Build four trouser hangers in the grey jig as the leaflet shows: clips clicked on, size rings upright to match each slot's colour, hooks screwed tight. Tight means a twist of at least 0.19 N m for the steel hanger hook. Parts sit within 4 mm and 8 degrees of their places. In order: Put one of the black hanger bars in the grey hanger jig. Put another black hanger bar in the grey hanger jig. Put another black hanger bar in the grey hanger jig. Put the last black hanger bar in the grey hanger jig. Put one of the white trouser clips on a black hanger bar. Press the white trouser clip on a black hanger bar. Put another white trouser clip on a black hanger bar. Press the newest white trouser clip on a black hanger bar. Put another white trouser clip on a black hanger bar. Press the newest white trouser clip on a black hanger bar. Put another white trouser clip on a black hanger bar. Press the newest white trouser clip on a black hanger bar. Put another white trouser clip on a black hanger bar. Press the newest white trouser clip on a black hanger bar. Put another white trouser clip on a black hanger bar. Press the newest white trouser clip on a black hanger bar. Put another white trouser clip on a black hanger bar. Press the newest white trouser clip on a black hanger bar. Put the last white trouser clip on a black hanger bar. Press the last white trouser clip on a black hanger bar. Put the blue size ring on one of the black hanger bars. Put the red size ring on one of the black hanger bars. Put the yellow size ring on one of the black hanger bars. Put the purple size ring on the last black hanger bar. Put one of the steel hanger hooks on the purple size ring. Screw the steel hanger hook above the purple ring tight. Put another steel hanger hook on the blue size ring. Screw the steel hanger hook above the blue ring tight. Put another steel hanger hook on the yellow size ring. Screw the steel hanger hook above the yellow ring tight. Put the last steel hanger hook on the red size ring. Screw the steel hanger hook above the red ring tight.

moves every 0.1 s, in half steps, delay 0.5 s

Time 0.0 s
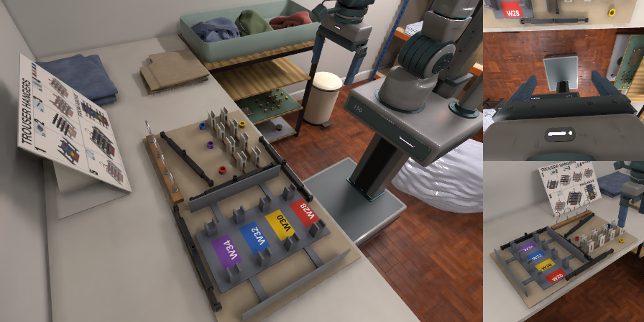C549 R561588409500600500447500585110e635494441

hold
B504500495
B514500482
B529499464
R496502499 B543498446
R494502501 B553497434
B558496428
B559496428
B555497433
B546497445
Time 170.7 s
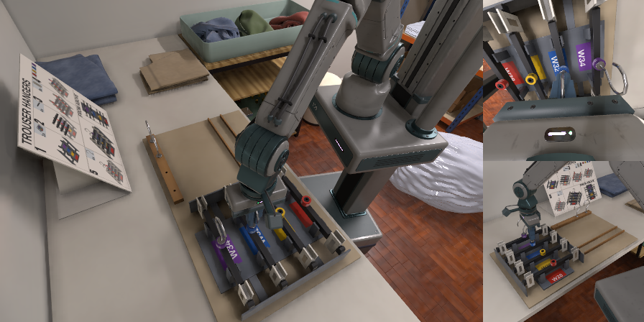C549 R511634324500600500404500472004e554524382

R500502500500630500500
R500502500500630500500
R500502500500630500500
R500502500500628500500e534514468
R500502500500628500500
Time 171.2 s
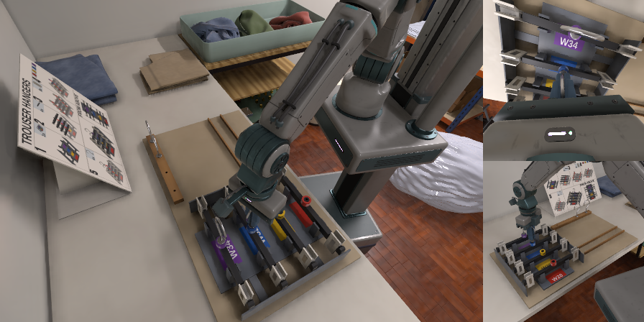C549 R511634324500600500432500574004e562525375

R500502500500630500500
R500502500500622500500
R500502500500580500500
R500502500498534499500
R500500500498506499500
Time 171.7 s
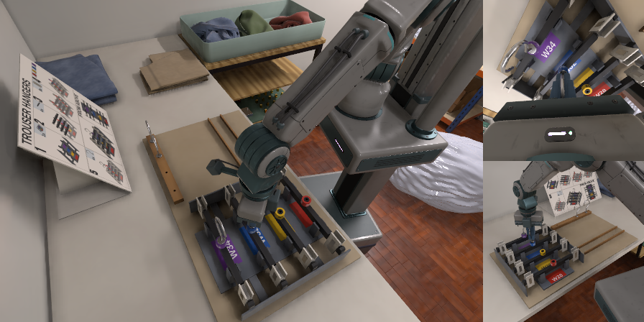C549 R511634324500600500526500596004e570527368

hold
R500502500
hold
R500502500498492499540
R500502500498450499540
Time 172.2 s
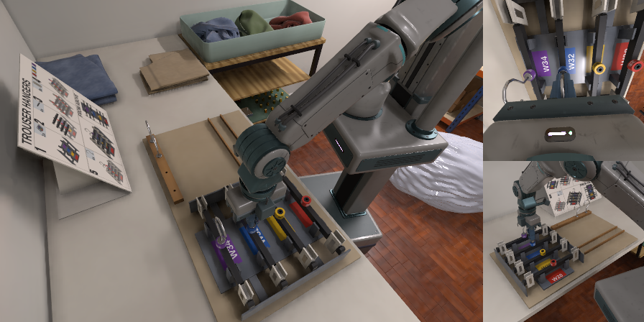C549 R511634323500600500588500547004e576530363

R499500502498402499540
R499498502498376499516e473484525
R499498502497372500500
R501500498499370502500
R502500501500370500500
R502500501500370500500
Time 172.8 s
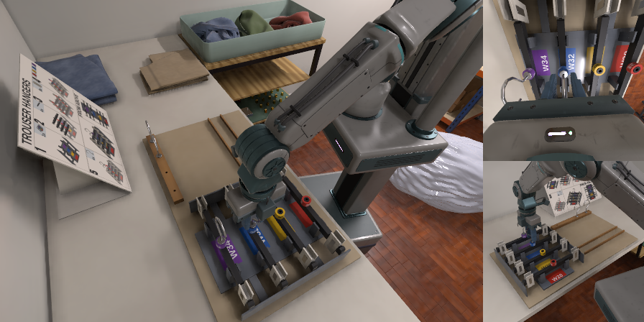C549 R511635323500600500582500558043e575530363

R500500500500370500500
R500498500500370500500
R499500502500372500500
R499500502500372500500
R500500500500372500460e472498524
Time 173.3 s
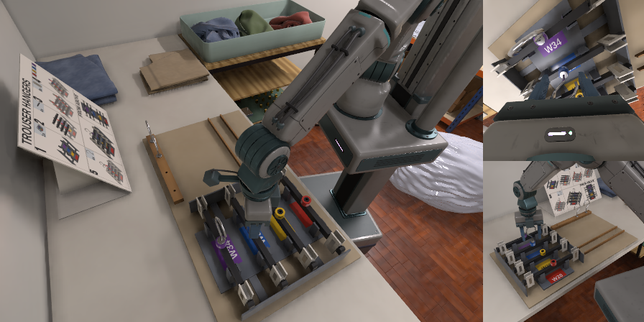C549 R511635324500600500485500599059e567526370

R500498500500370500460
R500500500500386500460
R499500502500470500480
R500500500500564500500
R501500498500618500500
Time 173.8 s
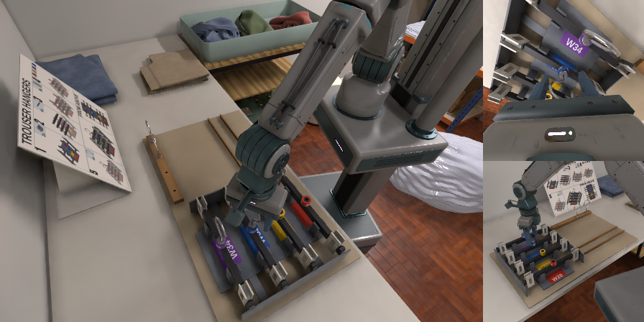C549 R511635324500600500405500530059e559524377

R500500500500630500500e536502470
R499500502500630500500
R500500500500630500500
R500500500500630500500
R500500500500630500500
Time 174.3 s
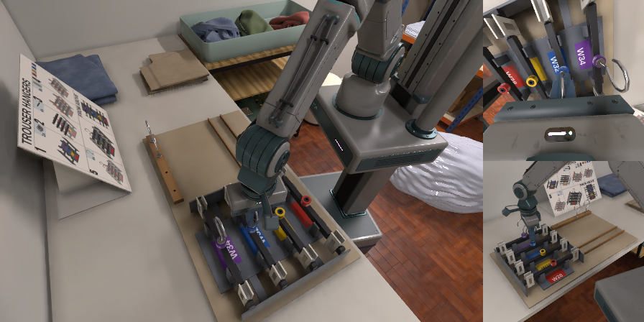C549 R511635324500600500402500482004e555524380

R500500500500630500500
R500500500500630500500
R500500500500630500500e536514467
R500502500500630500500
R500502500502628501500
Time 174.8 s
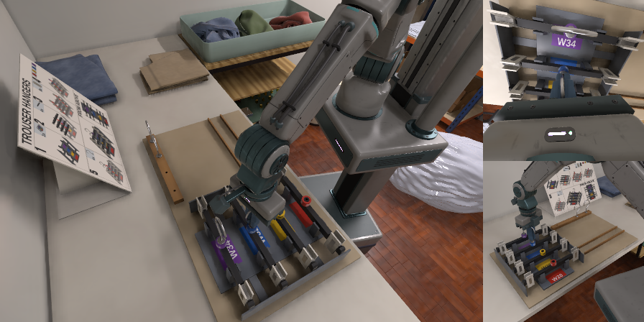C549 R511635324500600500441500581004e564525373

R500502500500612500540
R500500500500530500540
R499500502500438500540
R499500502500382500516
R499500502500370500500
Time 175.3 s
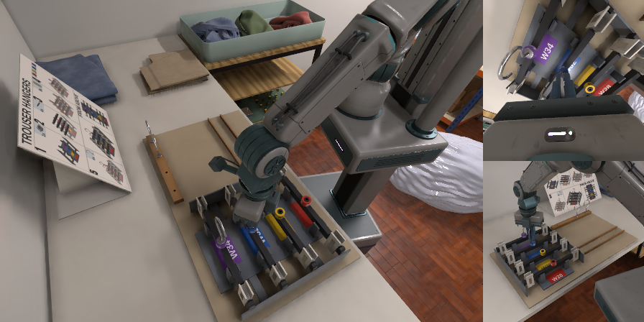C549 R511635324501600500537500593004e572528366

R500500500500370500500
R500498500498370499500e472488527
R500500500498370499500
R500500500500370500500
R500498500500372500500
